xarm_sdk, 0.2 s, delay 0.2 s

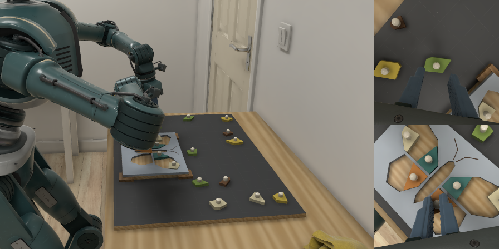R 336 -16 71, 22 38 -90, 84 -54 -2, 11. L 371 238 76, 17 11 -98, 52 -85 -1, 36. Base. Camera 281 -1110 571, 15 92 -37, 99 -14 4
right.set_servo_cartesian([335.7, -16.4, 70.9, -178.9, -25.9, 57.1])
right.set_gripper_position(82)
left.set_servo_cartesian([371.2, 237.6, 76.4, -179.3, -11.6, 31.2])
left.set_gripper_position(274)
base.move(0.0, 0.0, 0.0)

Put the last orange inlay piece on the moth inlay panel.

right.set_servo_cartesian([335.8, -17.4, 55.4, -178.9, -25.9, 57.1])
right.set_gripper_position(0)
left.set_servo_cartesian([375.8, 241.4, 56.2, -179.3, -11.6, 31.1])
left.set_gripper_position(170)
base.move(0.2, -0.1, 0.0)
